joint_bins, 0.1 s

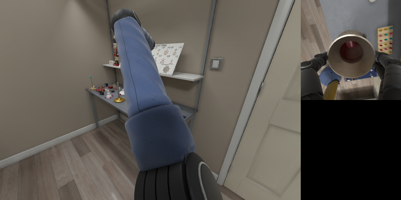R joints 143 35 99 62 71 56 -61, 465 -1033 1020, 0 0 -100, -67 -75 0, 120, tips 0 -74 177, 15 69 178, -15 69 179. Torso joints 432. Base. Head -72 22. Camera 83 -98 1285, 28 -88 -39, -95 -31 0

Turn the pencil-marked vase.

128 128 128 128 128 128 128 176 128 128 128 128 128 128 128 128 128 127 128 128 128 128 128
